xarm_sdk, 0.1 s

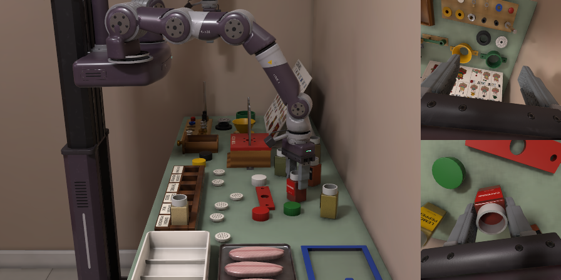R 538 -303 61, -1 0 -100, -48 88 1, 46. L 271 478 378, 0 0 -100, 0 100 0, 94. Base. Camera 356 -1726 649, -4 95 -31, 100 3 -3
right.set_servo_cartesian([537.7, -303.3, 60.5, 179.6, -0.4, -151.1])
right.set_gripper_position(417)
left.set_servo_cartesian([271.1, 478.1, 377.9, -179.9, -0.1, 180.0])
left.set_gripper_position(850)
base.move(0.0, 0.0, 0.0)

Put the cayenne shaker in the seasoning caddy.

right.set_servo_cartesian([537.5, -303.2, 59.7, 179.9, -0.2, -151.1])
right.set_gripper_position(326)
left.set_servo_cartesian([271.0, 478.2, 377.8, -179.9, -0.1, 180.0])
